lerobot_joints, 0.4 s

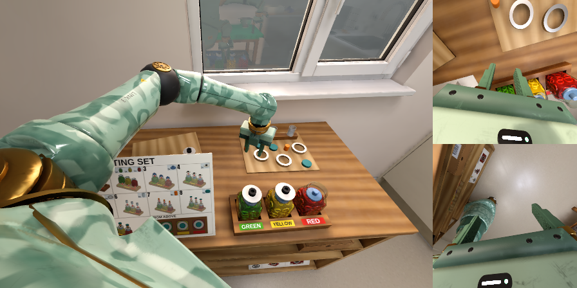R joints 41 85 -43 114 117 -105 61, 358 -444 235, 0 0 -100, 0 -100 0, 110. L joints 91 30 -108 77 112 -81 82, 547 194 163, 7 1 -100, 18 -98 0, 40. Torso joints 426. Base. Head 36 45. Camera 105 48 646, 57 42 -71, 59 -81 0
{"right_j1.pos": 41.3, "right_j2.pos": 84.6, "right_j3.pos": -43.1, "right_j4.pos": 113.8, "right_j5.pos": 117.3, "right_j6.pos": -105.4, "right_j7.pos": 60.6, "right_grip.pos": 100, "left_j1.pos": 91.1, "left_j2.pos": 29.6, "left_j3.pos": -108.4, "left_j4.pos": 76.7, "left_j5.pos": 112.3, "left_j6.pos": -80.8, "left_j7.pos": 81.6, "left_grip.pos": 37, "t1.pos": 426.3, "forward.pos": 0.0, "left.pos": 0.0, "turn_left.pos": 0.0, "pan.pos": 36.1, "tilt.pos": 45.1}

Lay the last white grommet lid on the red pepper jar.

{"right_j1.pos": 41.3, "right_j2.pos": 84.6, "right_j3.pos": -43.1, "right_j4.pos": 113.8, "right_j5.pos": 117.2, "right_j6.pos": -105.4, "right_j7.pos": 60.6, "right_grip.pos": 100, "left_j1.pos": 88.2, "left_j2.pos": 39.2, "left_j3.pos": -108.6, "left_j4.pos": 74.2, "left_j5.pos": 107.6, "left_j6.pos": -74.1, "left_j7.pos": 68.4, "left_grip.pos": 37, "t1.pos": 426.8, "forward.pos": 0.1, "left.pos": 0.0, "turn_left.pos": 0.0, "pan.pos": 36.1, "tilt.pos": 45.1}
